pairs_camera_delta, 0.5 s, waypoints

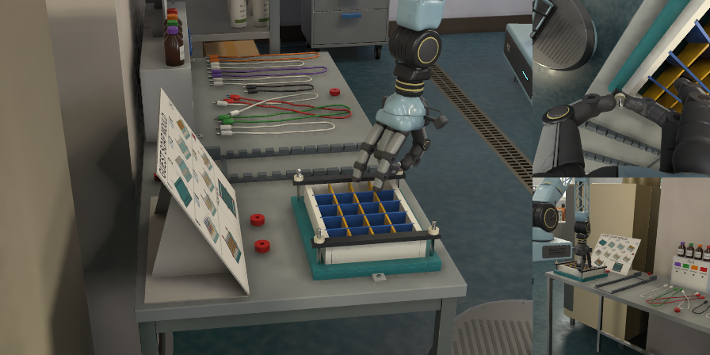R 289 -17 1765, -6 92 39, -77 20 -60, 12, tips 0 -20 158, 30 95 176, 0 15 160, -30 95 176. Base. Camera 1736, -2 -90 -44

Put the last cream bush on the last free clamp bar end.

position x=+0 y=-1 z=-1 grip=+2 thumb thumb_x=+0 thumb_y=+0 thumb_z=+0 index index_x=+0 index_y=+0 index_z=+0 middle middle_x=+0 middle_y=+1 middle_z=+0 ring ring_x=+0 ring_y=+0 ring_z=+0 | base forward=+0 left=+0 turn_left=+0.0
